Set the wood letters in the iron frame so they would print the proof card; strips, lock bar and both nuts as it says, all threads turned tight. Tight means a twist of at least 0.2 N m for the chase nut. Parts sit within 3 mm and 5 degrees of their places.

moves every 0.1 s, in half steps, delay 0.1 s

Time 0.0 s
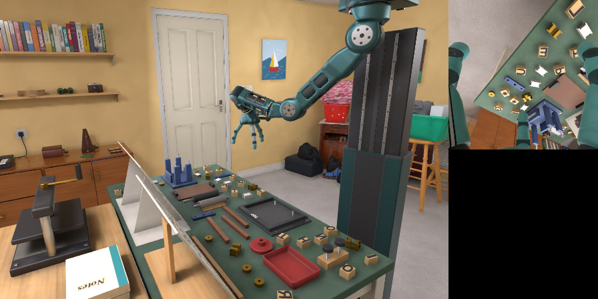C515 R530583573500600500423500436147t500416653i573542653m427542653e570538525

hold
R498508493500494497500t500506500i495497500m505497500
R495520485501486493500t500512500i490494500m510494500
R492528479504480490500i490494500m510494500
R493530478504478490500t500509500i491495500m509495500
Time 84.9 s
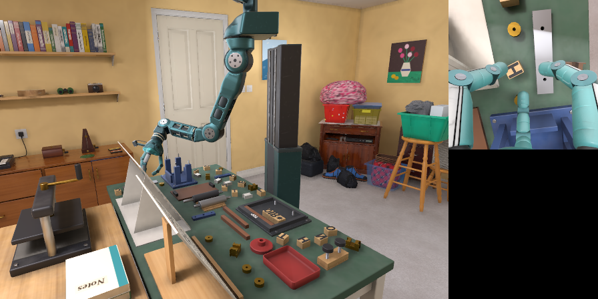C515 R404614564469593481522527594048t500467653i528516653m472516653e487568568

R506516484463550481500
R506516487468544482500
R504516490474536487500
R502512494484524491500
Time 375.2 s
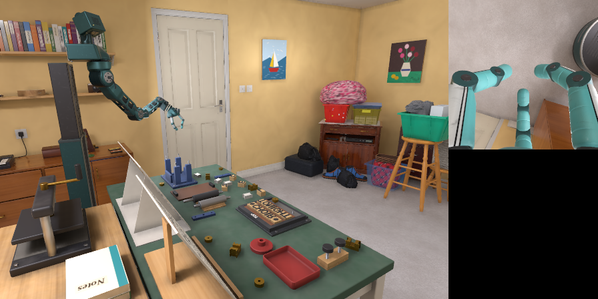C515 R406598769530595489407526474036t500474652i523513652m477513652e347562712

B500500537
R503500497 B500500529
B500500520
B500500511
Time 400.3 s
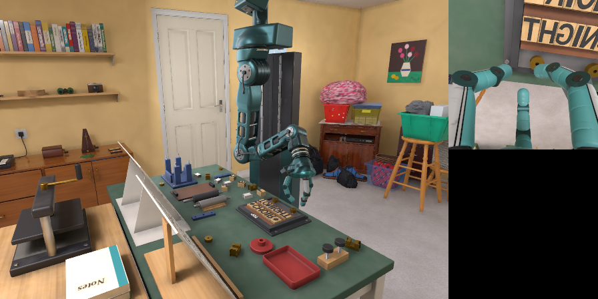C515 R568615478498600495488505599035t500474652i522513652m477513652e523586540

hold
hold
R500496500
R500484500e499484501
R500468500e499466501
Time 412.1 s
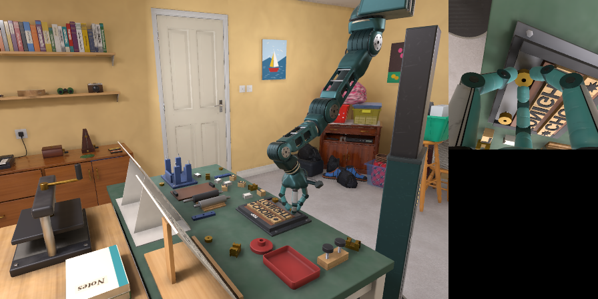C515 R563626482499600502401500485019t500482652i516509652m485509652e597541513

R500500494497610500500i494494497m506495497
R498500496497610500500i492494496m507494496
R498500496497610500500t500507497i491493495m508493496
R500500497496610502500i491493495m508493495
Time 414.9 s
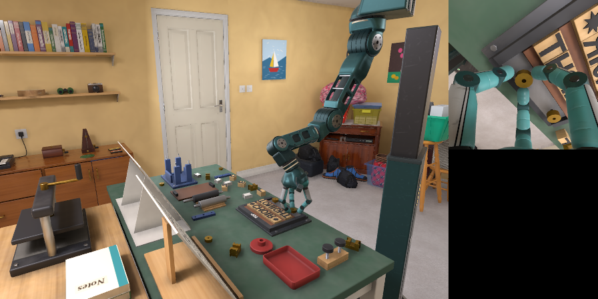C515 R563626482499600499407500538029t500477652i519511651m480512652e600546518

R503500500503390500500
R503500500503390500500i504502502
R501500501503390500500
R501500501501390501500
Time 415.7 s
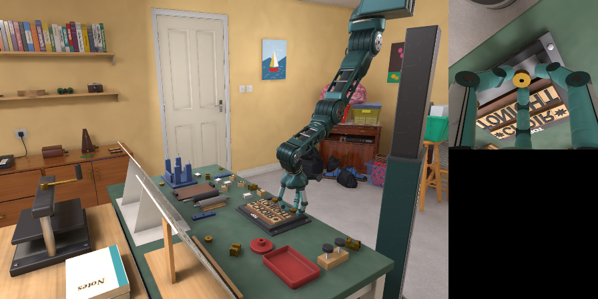C515 R563626482501600499465499406031t500477652i523513653m480511652e603542506

R500502500500390503500
R500502500500390503500
R501502501500390503500m498501501
R501502499500390503500
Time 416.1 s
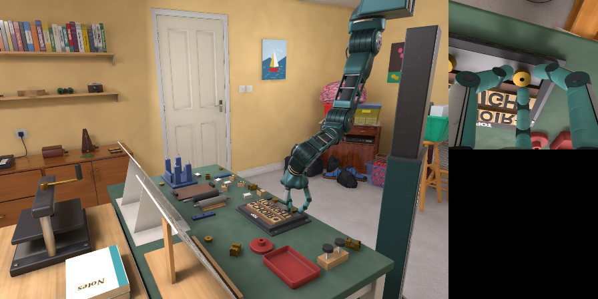C515 R563626482501600500542499409031t500476653i522513652m480511652e616552513

R501502501499390501500
R500502500499390501500
R500500500499390501500
R500500500499392501500t500504500i497498500m503498500
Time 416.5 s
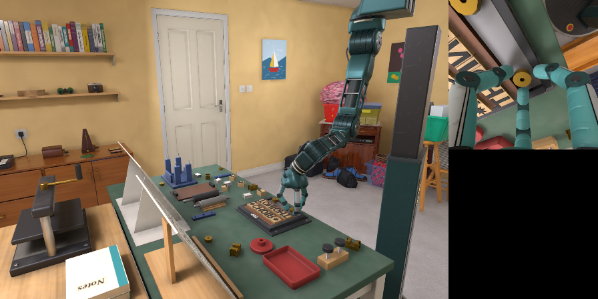C515 R564626482501600500591499458032t500476653i522513652m479512653e624557521

R499500499499396501500t500504500i496498500m505497500
R497502497499404501500t500499501i496498500
R498502496497438500500t500500501i499500500m501499499
R501502499497478500500t500504498i495497497m505497497
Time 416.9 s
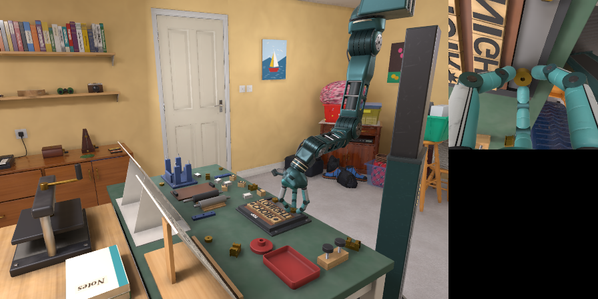C515 R563626482500600500593500537024t500479652i518511652m483510653e630560531

Rt500510496i489493494m511494494
Rt500514494i483490492m516491492
hold
Rt500510495i486492493m511493494
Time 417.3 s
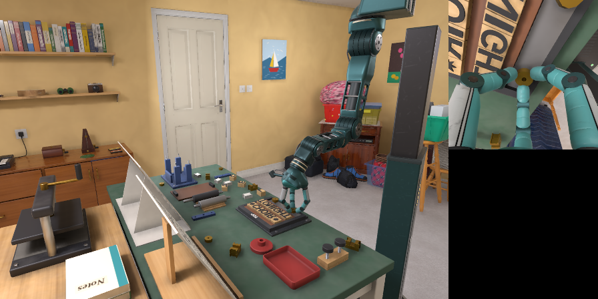C515 R563626482500600499592500540019t500482651i517510651m486508651e630560531

R500500500501504499500t500507497i490494495m508495496
R500500500501532499500
R503500500500568500500
R503502500500592500500i489493494
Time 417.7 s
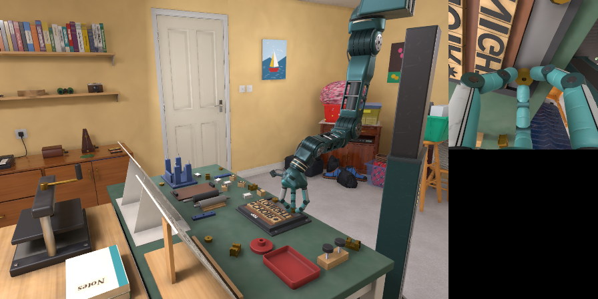C515 R563626482500600500598500518019t500482652i517510652m486508651e629560529

R503502500500604500500t500510496i488493494m510494495
R503502500500608500500i486492493m512493494
R503500500501610499500t500511495i486491492m513493493
R503500500501610499500
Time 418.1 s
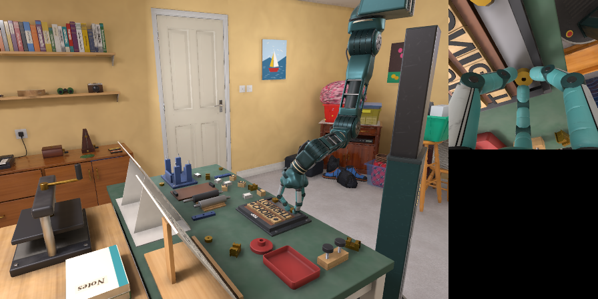C515 R563626482500600499588500453019t500482652i517510652m486508651e625558523

R504502498501610499500i487492493m512493494
R504500498501610499500
R504500498501610499500
R503500497500610497500
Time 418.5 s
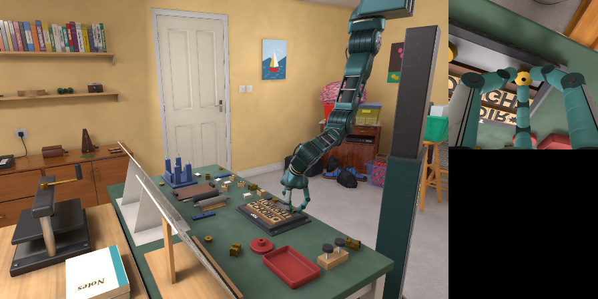C515 R563626482499600499528500404019t500482652i516509651m486508651e615551512

R503500497500610497500
R504500496500608497500
R504500496500610497500
R504500496497610497500
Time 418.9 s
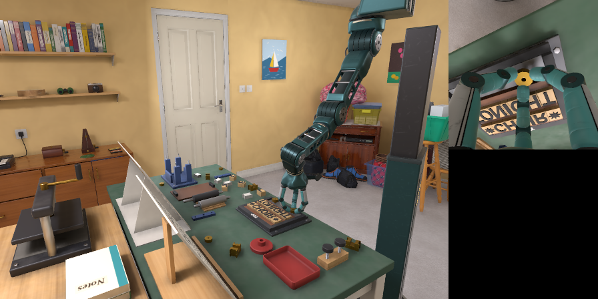C515 R563626482499600501443500418019t500482652i516509651m485508651e599539505

R504500496497610497500
R502500494499610499500
R501500496499610499500
R501500496496610499500
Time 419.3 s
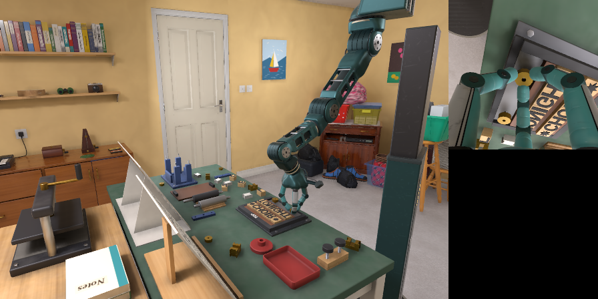C515 R563626482499600502401500483019t500482652i516509651m485508651e596540511

R500500494496610499500
R500500494497610500500
R500500494497608500500
R498500496499608501500
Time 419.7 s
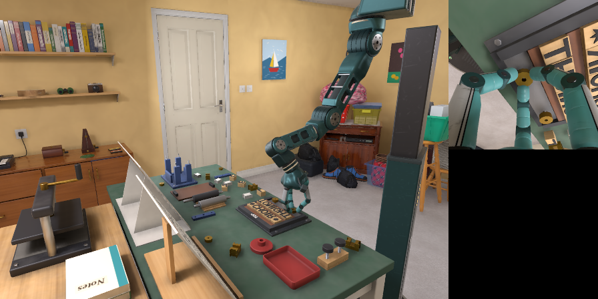C515 R563626482500600502414500550019t500482652i516510651m485509652e602547519

R498500496499608501500t500509496i488492494m512493493
R500500497497610503500
R500500497497610503500
R500500497499608501500
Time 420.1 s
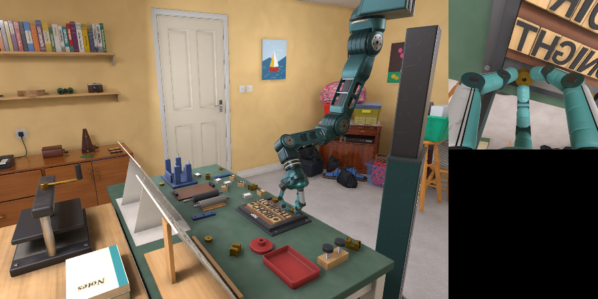C515 R564626482500600501475499597019t500482652i517510652m485508651e615556528

R499500499499608501500
R499500499499586501500t500504498i494496497m506497497
R499500499499546501500t500501500i499500500m500500501
Rt500499500i501500500m499500500
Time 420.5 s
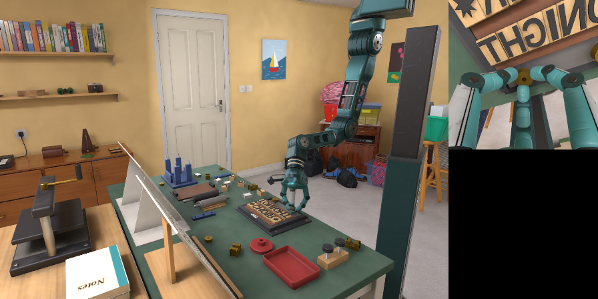C515 R563626482501600500541500591020t500482652i517510652m485509651e626560532

R500500500500500500500t500498500i501501500m499501500
Rt500498499i501501499m498501499
Rt500497500i502501500
R500500500500498500500t500497500i502501500m498501500
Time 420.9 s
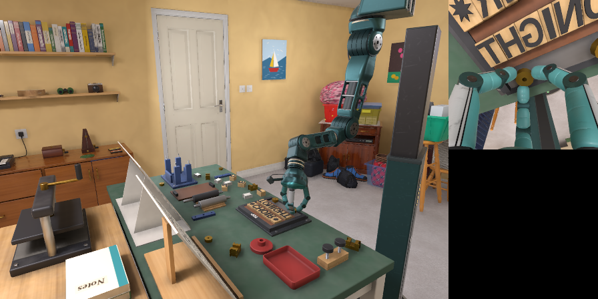C515 R563626482500600500543500590024t500480651i519511652m483510651e627560532

Rt500497500i501501500
Rt500498500
R500500500500476500500i499500500
R500500500500434500500m498501500
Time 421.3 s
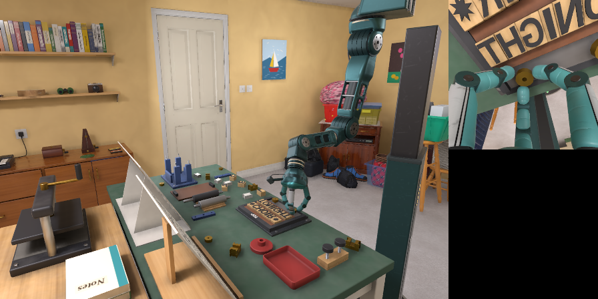C515 R563626482500600500537500593028t500477651i520512652m482511652e626560532

R500500500500402500500i500500501
R500500500500392500500t500499501i501500500
R499500499500390500500m499501501
R497500500500390500500t500499501
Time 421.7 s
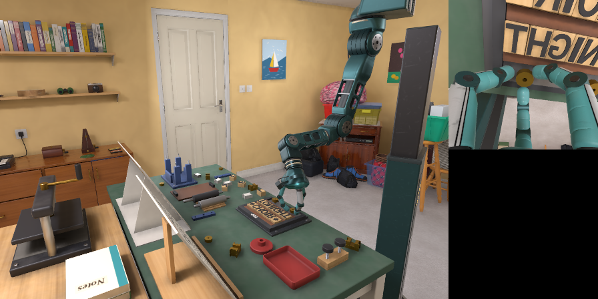C515 R563626482500600500464500593029t500476652i520511652m480512652e615556528

R499500499501392499500
R500500500501392499500i502501501
R500500500501390499500i502501501
R501500499501390499500
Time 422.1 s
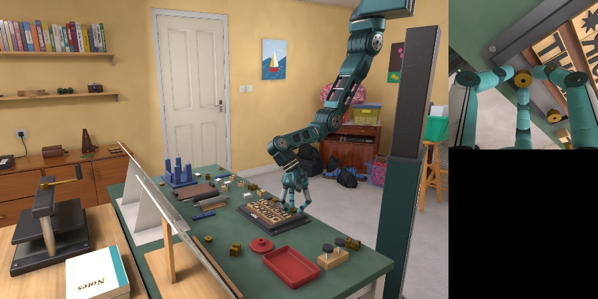C515 R563626482499600500408499539030t500476652i520511652m479512653e602547519

R501500499501390499500i502501502
R501500501503390500500i502501502
R501500501503390500500i503502502
R503502500503390500500
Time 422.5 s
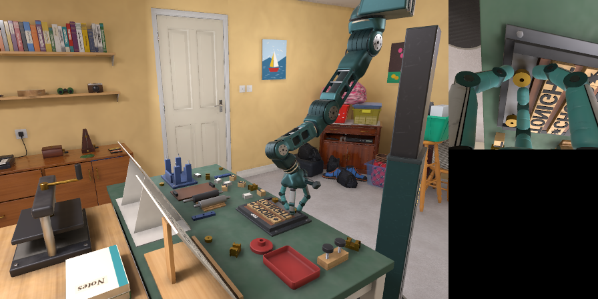C515 R563626482500600499404499471030t500476652i520512652m479512653e596540511

R501502499501390501500i502501501
R500500500501390501500i499500499
R500500500501390501500m498501500
R500500500501390501500
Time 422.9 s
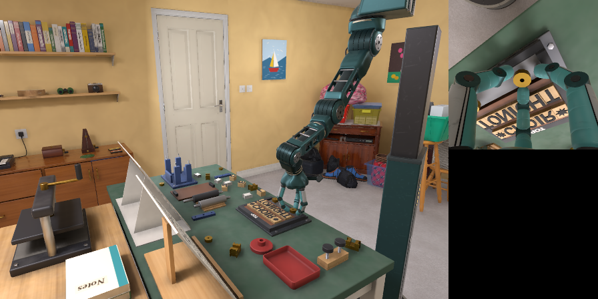C515 R563626482500600500454500411030t500476653i522513653m481511652e599539505

R500502500501390501500m497502501
R500502500499390501500
R501502499499390501500
R503502500500390503500
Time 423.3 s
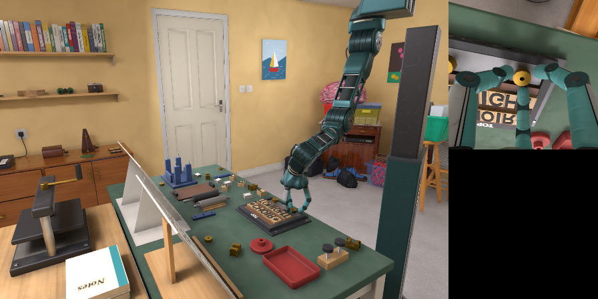C515 R563626482501600500540499409031t500476653i521512652m479512652e614551512

R501502501500390503500
R500502500499390501500
R500502500499390501500
R500500500499390501500m501500500
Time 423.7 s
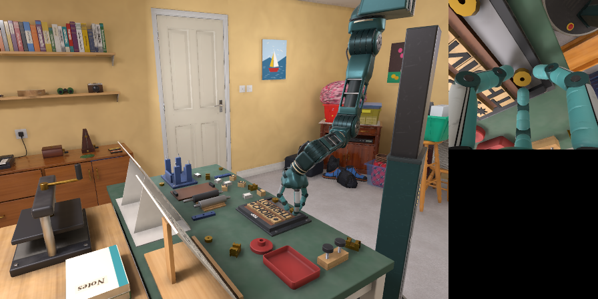C515 R564626482501600500594500465032t500477652i521512652m478513653e625558522

R500500500497394500500t500505500i496497500m505497500
R497500497497400500500
R497502497499416501500t500498501m505497500
R499502499499454501500t500501499i498499498m502499498
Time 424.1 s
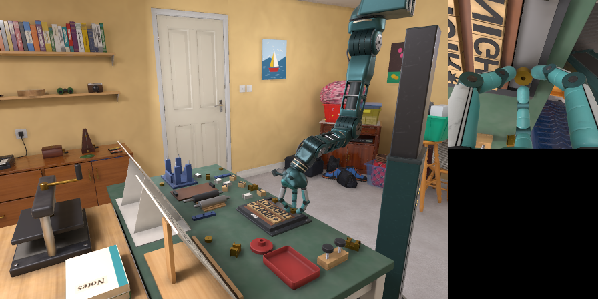C515 R563626482500600500596500529024t500480652i518511653m482510653e629560529

R501502499t500505498i493496496m507496496
R503502500500502500500t500510496i487492493m512493493
Rt500511495i486492492m513493493
Rt500506497i490494495m507496496
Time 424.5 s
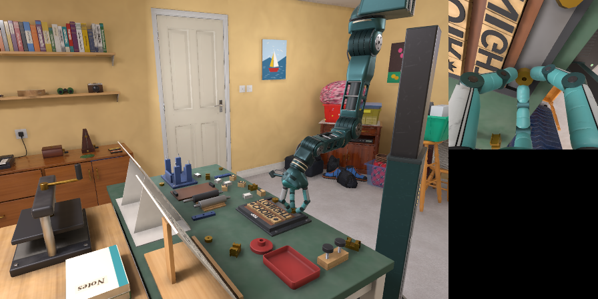C515 R563626482500600500592500540019t500482651i517510651m486508651e630560531

hold
R501500501499512499500i490494495m507496496
R501500501499546499500t500506497i489494495m508496496
R501500501501578499500t500507497
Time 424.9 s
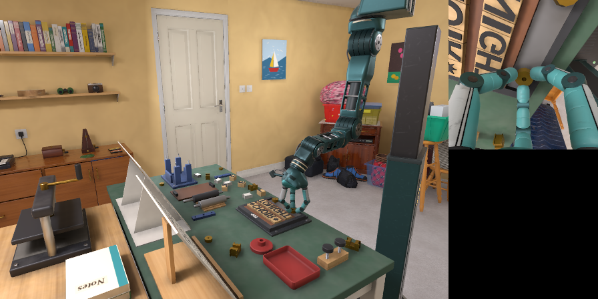C515 R563626482500600499594500533019t500482651i517510651m485508650e630560531

R503500500501598499500t500508496i488493493m510495495
R503500500501606501500t500510496i486492493m511494494
R503500500501610501500m511494494
R503500500501610499500
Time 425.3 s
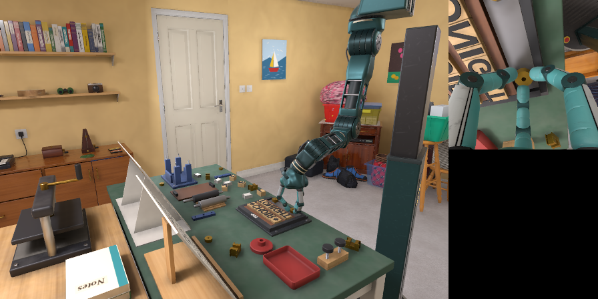C515 R563626482500600499593500464019t500482651i517510651m486508650e626558524

R503500500501610499500
R504500498501610499500
R504500498501610499500
R504498498501610499500
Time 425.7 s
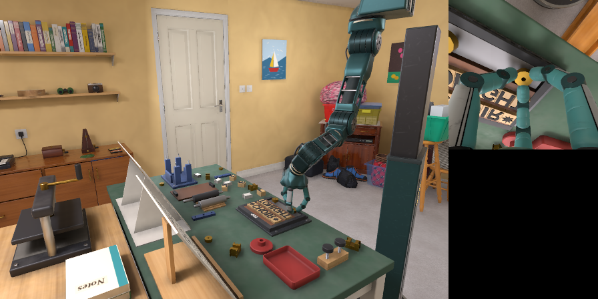C515 R563626482499600499540500408019t500482651i516509651m486508650e616552513

R503498497501610499500
R503500497500610497500
R503498497500610497500
R504498496499610499500
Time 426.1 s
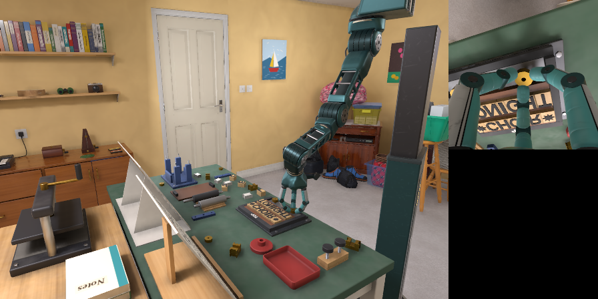C515 R563626482499600500453500411019t500482651i516509651m485508650e600540505

R504498496499610499500
R502498494497610497500
R501498496497610497500
R501498496499610499500
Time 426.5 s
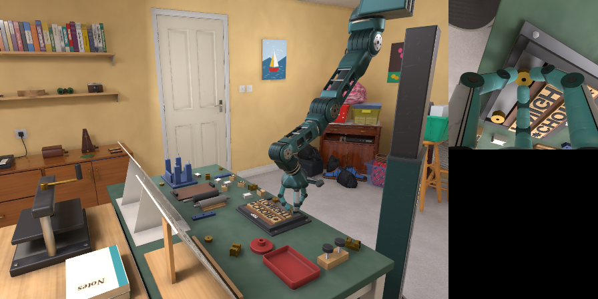C515 R563626482499600501404500471019t500482651i516509651m485509650e596539510

R501498496497610500500
R500500494497610500500
R500500494497610500500
R498498496497608500500
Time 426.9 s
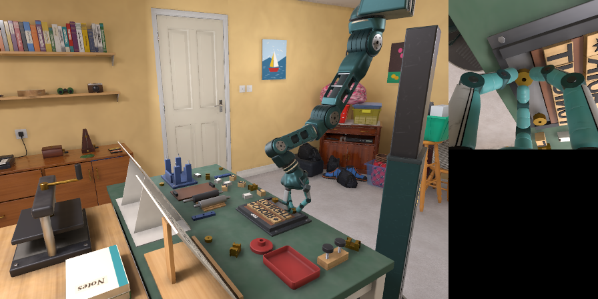C515 R563626482500600501413500549019t500483651i516509651m485509650e603548520

R498498496499608501500
R498500496499608501500
R500500497499610501500
R499500499499608501500
